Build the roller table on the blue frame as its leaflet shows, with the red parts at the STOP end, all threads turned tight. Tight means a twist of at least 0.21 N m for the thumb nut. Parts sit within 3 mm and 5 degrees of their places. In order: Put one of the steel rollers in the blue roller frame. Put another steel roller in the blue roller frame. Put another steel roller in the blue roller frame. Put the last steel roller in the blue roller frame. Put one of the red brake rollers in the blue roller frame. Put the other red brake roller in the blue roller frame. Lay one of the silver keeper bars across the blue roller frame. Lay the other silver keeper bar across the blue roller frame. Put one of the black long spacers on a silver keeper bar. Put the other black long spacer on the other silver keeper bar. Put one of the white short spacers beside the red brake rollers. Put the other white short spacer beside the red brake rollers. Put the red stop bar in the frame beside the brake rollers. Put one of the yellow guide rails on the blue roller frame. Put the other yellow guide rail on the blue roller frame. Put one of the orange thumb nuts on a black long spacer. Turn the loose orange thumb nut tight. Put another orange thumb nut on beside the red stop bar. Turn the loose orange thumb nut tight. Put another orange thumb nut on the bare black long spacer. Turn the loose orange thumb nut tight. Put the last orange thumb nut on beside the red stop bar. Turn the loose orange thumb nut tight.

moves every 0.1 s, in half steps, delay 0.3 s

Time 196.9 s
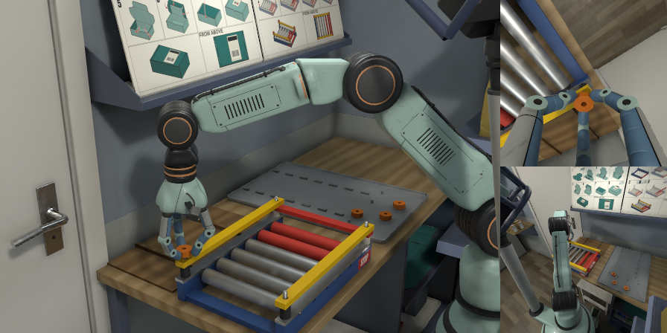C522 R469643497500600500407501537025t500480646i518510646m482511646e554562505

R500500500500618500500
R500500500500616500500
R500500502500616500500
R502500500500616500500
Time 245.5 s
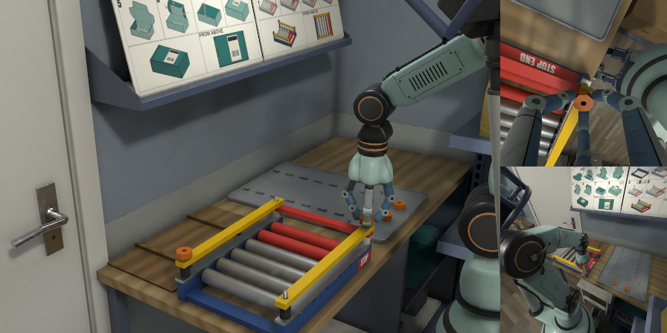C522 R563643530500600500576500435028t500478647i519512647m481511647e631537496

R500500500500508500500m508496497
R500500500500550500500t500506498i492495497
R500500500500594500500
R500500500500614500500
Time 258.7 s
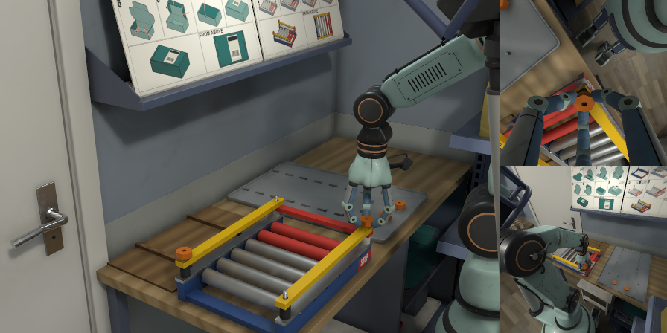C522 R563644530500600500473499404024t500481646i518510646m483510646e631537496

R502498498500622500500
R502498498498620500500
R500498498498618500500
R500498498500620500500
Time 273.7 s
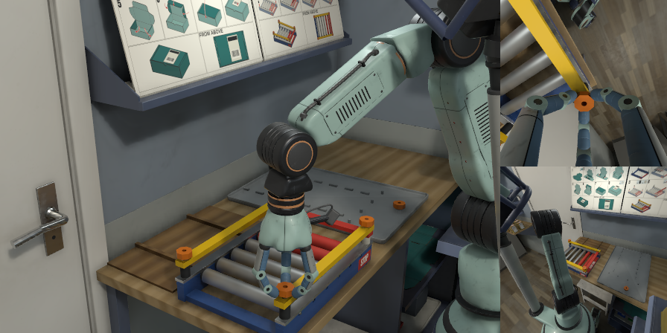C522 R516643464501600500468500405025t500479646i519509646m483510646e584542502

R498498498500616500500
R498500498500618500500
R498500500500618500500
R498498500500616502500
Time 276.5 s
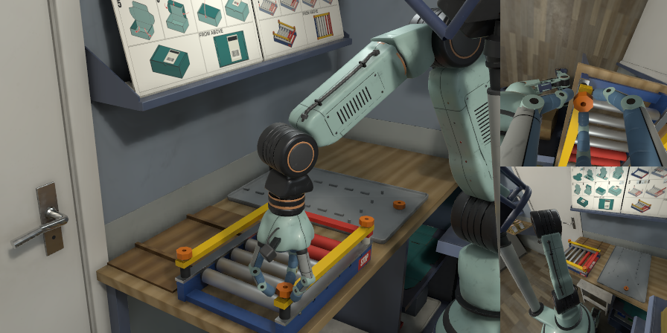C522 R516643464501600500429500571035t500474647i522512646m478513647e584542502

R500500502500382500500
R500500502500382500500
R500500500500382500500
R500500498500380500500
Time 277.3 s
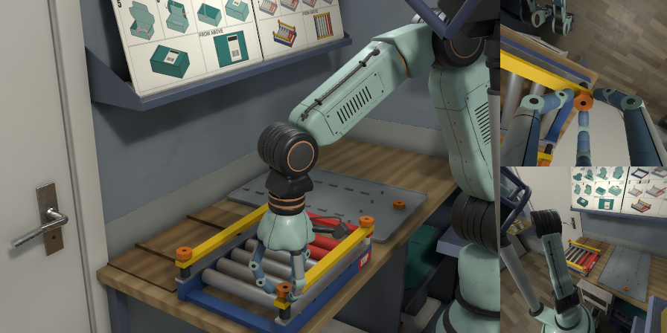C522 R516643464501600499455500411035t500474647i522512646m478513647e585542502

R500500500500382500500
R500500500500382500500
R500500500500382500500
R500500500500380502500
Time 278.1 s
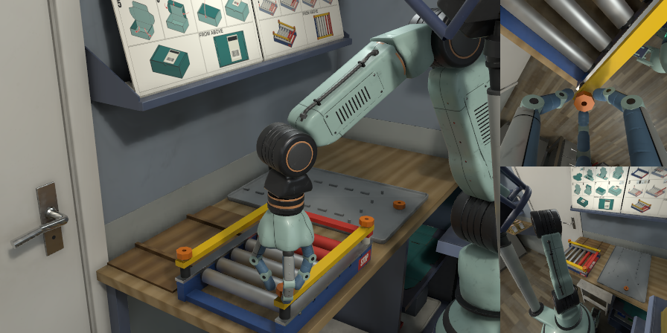C522 R516643464501600500594499465035t500474647i522512646m478513647e584542502

Rt500504497i495497497m507497496
Rt500508496i490494495m512496494
Rt500509496i489492494m514495493
Rm513496494
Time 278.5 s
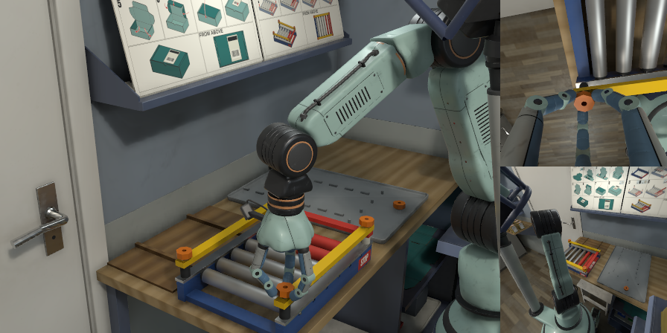C522 R516643464501600500596499528028t500478647i519512647m480510647e584542502

hold
R500498500500526500500
R500498500500572500500
R500498502500606500500t500506498i491495496m510497496
R500498502500618500500t500505499i491496497m508497497
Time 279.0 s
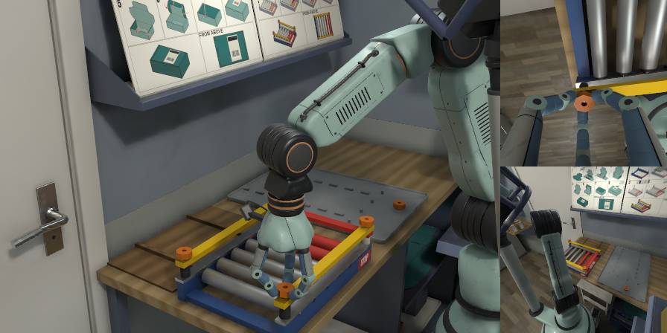C522 R516643464501600500597499525025t500480645i518511646m482509646e584542502

R500498502500618500500t500506498i490495496m510496496
R502498502500618500500t500507497i489495495m511495495
R502500500500618500500t500508496i488494494m512495494
R502500500500620498500t500508497
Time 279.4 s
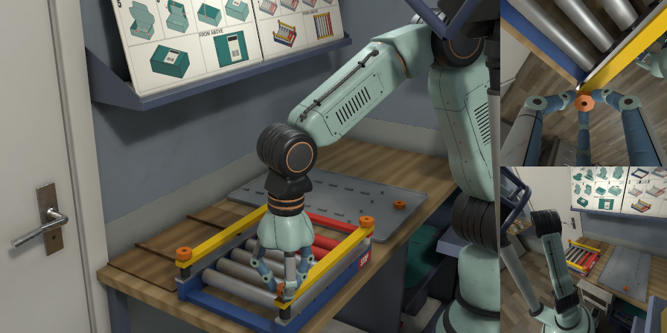C522 R516643464501600500581499441026t500480646i519510646m482510646e584542502

R502498500500618498500
R502498500500618500500
R502498500500618500500
R502498498500620500500
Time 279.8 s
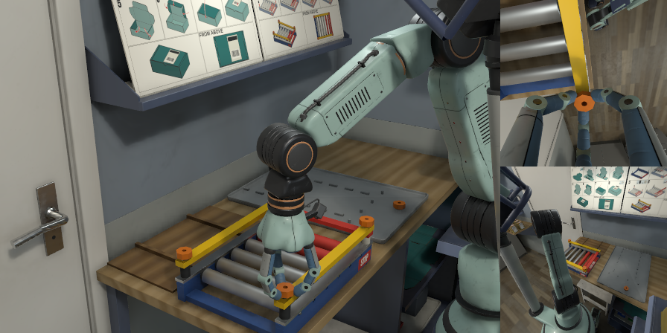C522 R516643464501600500505500400025t500480646i519510646m483510646e584542502

R502498498500620500500
R500498498500618500500
R500500498498616500500
R500498498498618500500
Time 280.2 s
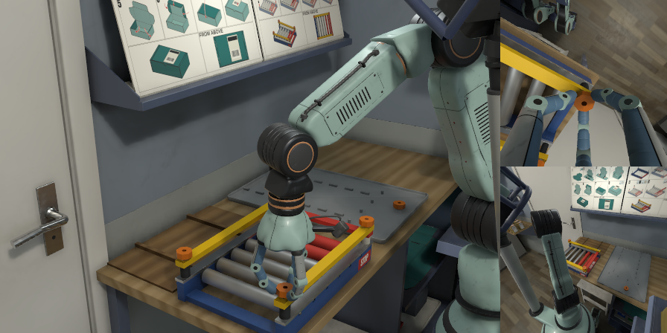C522 R516643464501600500425500434025t500480646i519510646m483510646e585542502

R500498498500620500500
R500500498500620500500
R498498498500618502500
R498498498500618500500
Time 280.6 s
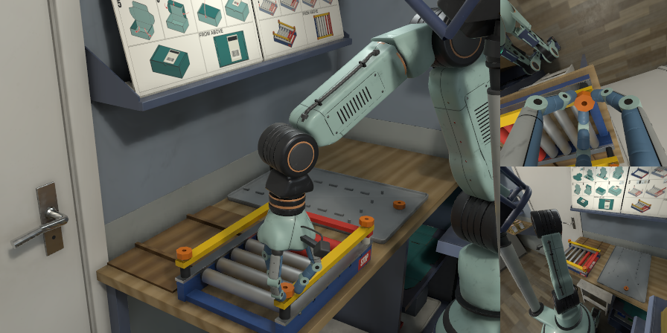C522 R516643464501600500401501516025t500480646i519510646m483510646e585542502

R498500498500618500500i488495495m512495495
R498498500500618500500
R498498500500618502500
R498500500500620502500
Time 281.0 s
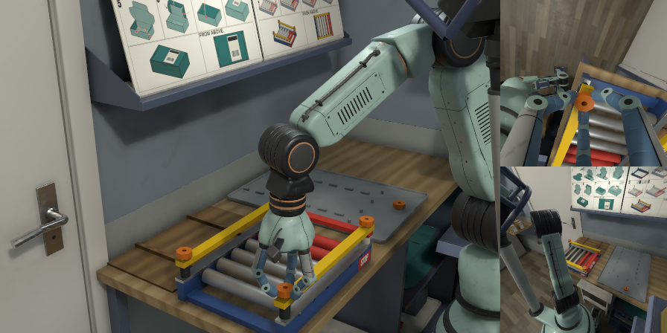C522 R516643464501600500450501587025t500480646i519510646m482510646e585542502

R498500500500620500500
R498500502500620500500
R498498502500594500500t500504498i494497497m506498497
R500498502500550500500t500501500i501500500m501500500
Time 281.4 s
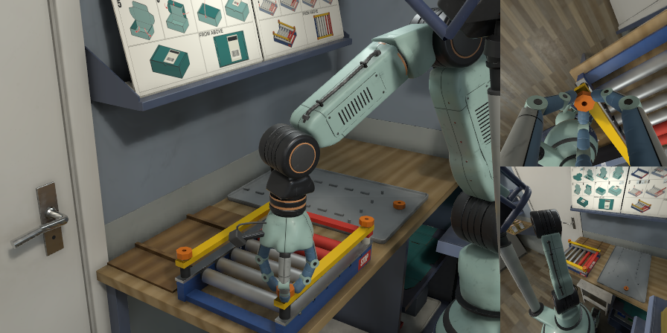C522 R516643464500600500536500593025t500480646i519510646m482510646e585542502

Rt500498500i502501500m498501500
Rt500496500i503502500m497502500
R500500502500470500500
R500500502500422500500i501501500
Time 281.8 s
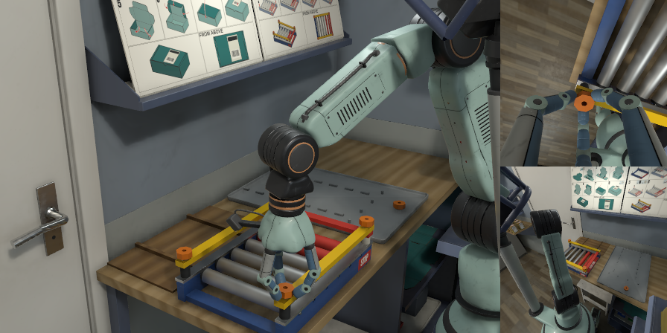C522 R516643464501600500573500569027t500479646i520511646m482510647e585542502

R500500500502392500500
R500500500502384500500m499501500
R500502500500382500500t500499500
R500500500500380500500m499501500
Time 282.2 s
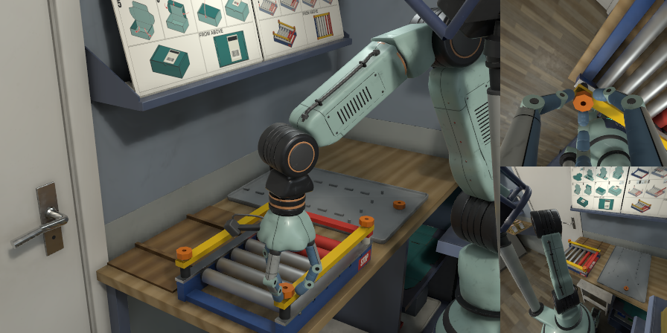C522 R516643464500600500532500595033t500475646i522512646m479512646e585542502

R500500500500382500500
R500500500500382500500
R500500500500382500500i501501500
R500500500500382500500
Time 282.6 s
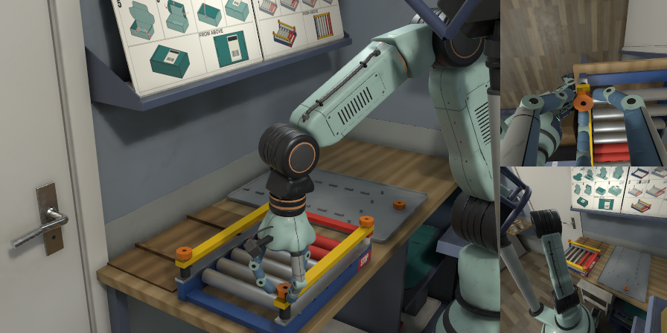C522 R516643464500600500446500584035t500475646i522512646m478513646e585542502

R500500500500382500500
R500500500500382500500
R500500500500382500500
R500500500500382500500
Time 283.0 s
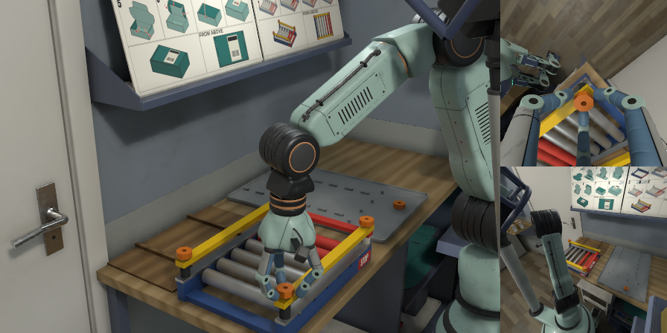C522 R516643464500600499401500511036t500474646i523513646m478513646e585542502

R500500500502380500500
R500500500502380500500
R500500500500382500500
R500500500500384500500
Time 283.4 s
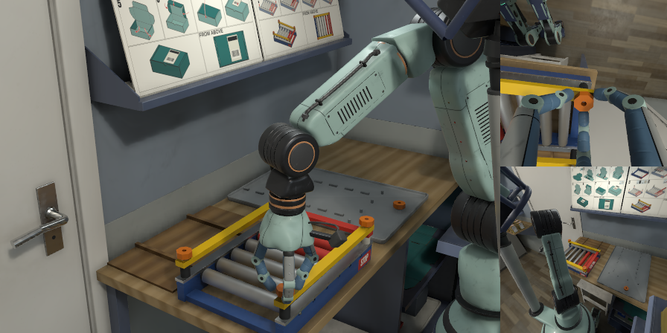C522 R516643464500600499429500430036t500474646i523513646m478513646e585542502

R500500500500382500500
R500500498500382500500
R500500500500380500500
R500500500500382500500
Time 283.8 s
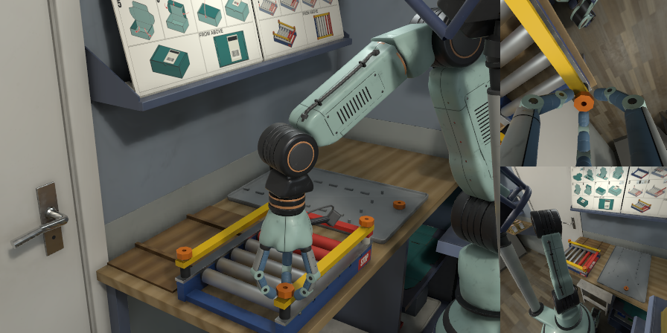C522 R516643464501600499510499400036t500474646i523513646m478513646e585542502

R500500500500382500500
R500500500500382500500
R500500500500380502500t500504500i497498500m504498500
R500500500500380502500
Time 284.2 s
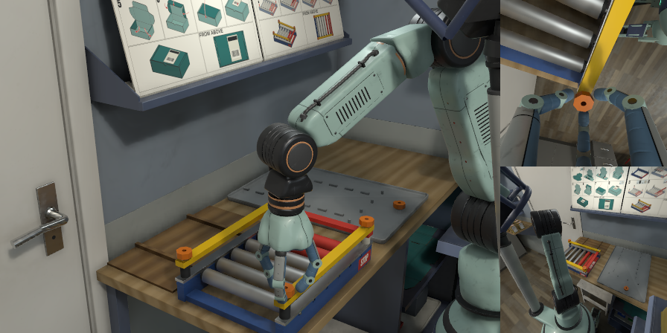C522 R516643464501600500583499445036t500474646i523513646m478513646e584542502

R500500500500408500500t500504500m504498500
R500500500500456500500t500504500i497498500m504498500
Ri497498501m499500500
Rt500501500i499499500m503498499
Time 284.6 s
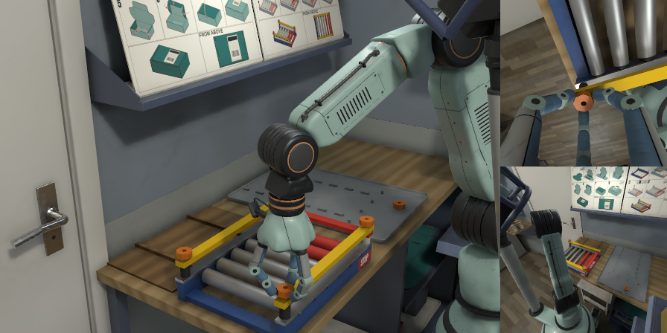C522 R516643464501600500598499518030t500478646i521512646m480512647e585542502

Rt500504498i494497497m508496496
R500500500500526500500t500506497i492495496m511494495
R500500500500574500500m509495496
R500500500500608500500
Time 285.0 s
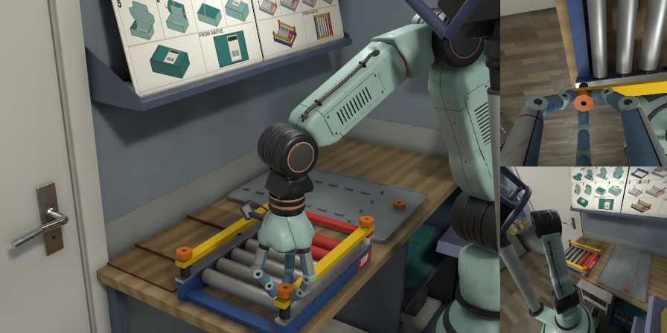C522 R516643464501600500596499529028t500479647i519511647m481511647e585542502

R500500502500616500500t500506497i492496496m508494496
R500500502500618500500t500508497i491496496m509493496
R500500502500618500500i490495495m511492494
R500500500500618498500t500509496i490495495
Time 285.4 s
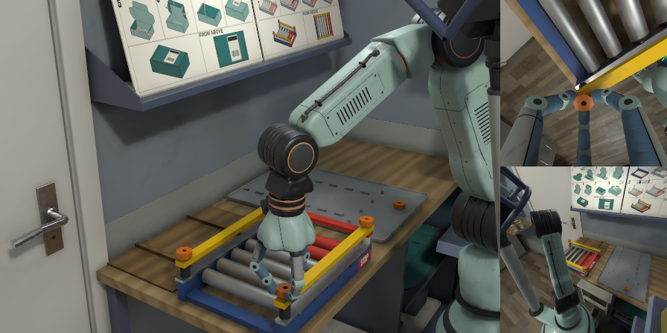C522 R516643464501600500592499461026t500479646i519510646m482511646e585542502

R500500500500618498500
R500500502500620500500
R502500502500618500500
R502500500500618500500
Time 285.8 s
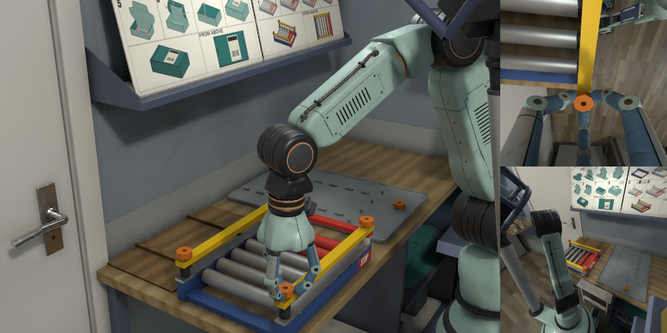C522 R516643464501600500527499404025t500480646i519511646m482511646e584542502

R500500500500618500500
R502498500500620500500
R502498500500618500500
R500500500500616500500
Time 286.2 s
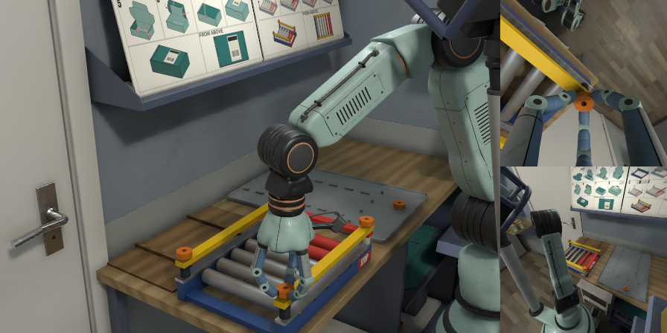C522 R516643464501600500442500419025t500480646i519511646m483511646e585542502

R500500500500618500500
R500498500498620500500t500508497m510491495
R500500500498618500500
R500500500500618500500
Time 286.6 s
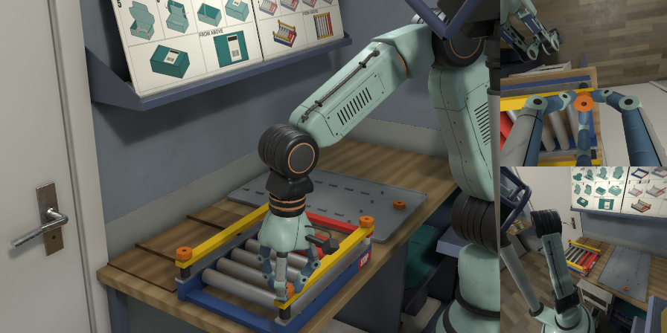C522 R516643464500600500402500482025t500480646i519511646m483511646e585542502

R500500500500618500500
R500500500500618500500
R500500500500618500500
R500500500500620500500
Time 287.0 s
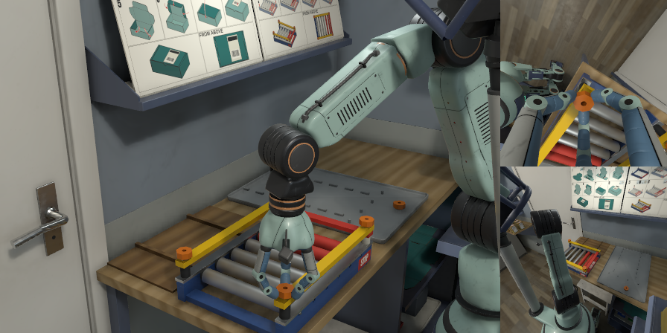C522 R516643464500600500432500573026t500479646i519510645m482511646e585542502

R500500500500620500500
R500500500500620500500
R500500500500618500500
R500500500500594500500t500504498i495497498m505496498
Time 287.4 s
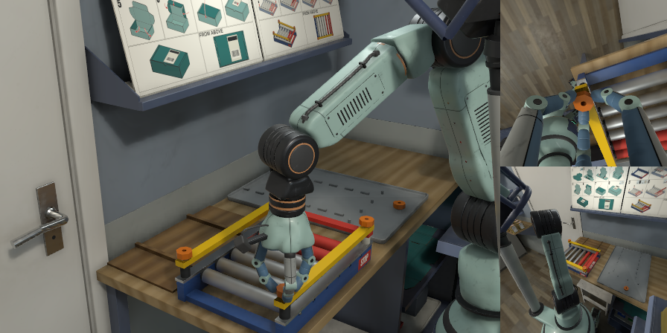C522 R516643464501600500515500599026t500479646i519510645m482510646e585542502

R500500500500548500500t500499500i499500500m501500500
R500500500500516500500t500498500i502501500m498501500
Rt500497500i503502500m497501500
R500500500500470500500
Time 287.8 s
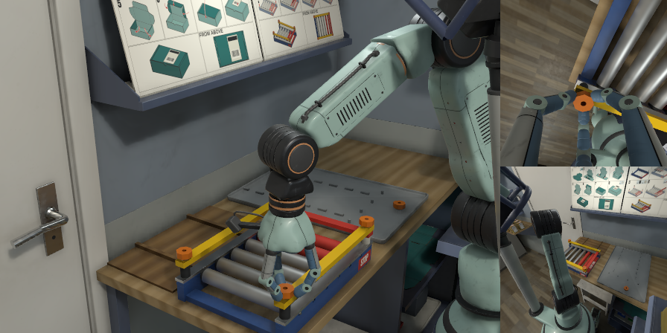C522 R516643464501600500570500571026t500479646i519510646m482511646e584542502

R500500500500422500500i501501500
R500500500500392500500t500499500m498501500
R500500500500382500500t500499500
R500500500500382502500i501501500
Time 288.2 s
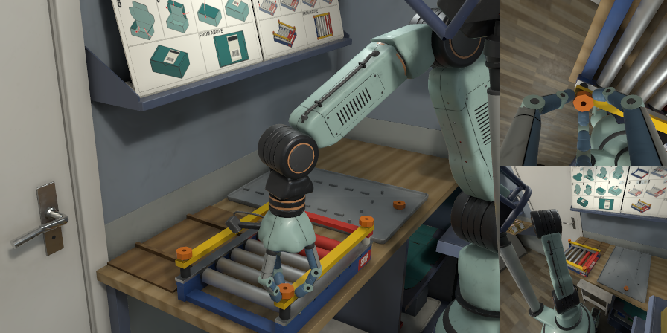C522 R516643464501600500552500585032t500476646i522512646m479512646e585542502

R500500500500382502500t500499500i501501501
R500500500500380500500
R500500500500382500500
R500500500500382500500
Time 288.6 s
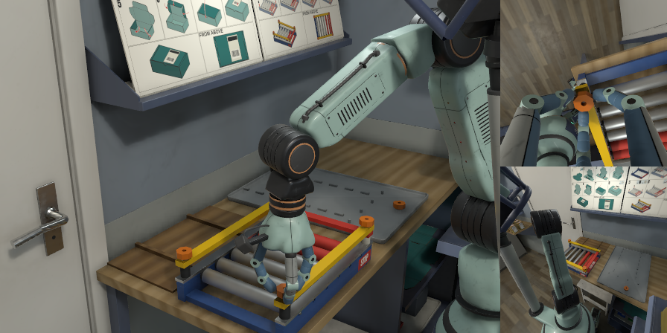C522 R516643464500600500477500597034t500475646i522512646m478513646e585542502

R500500502500382500500
R500500500500382500500
R500500500500382500500
R500500500500382500500
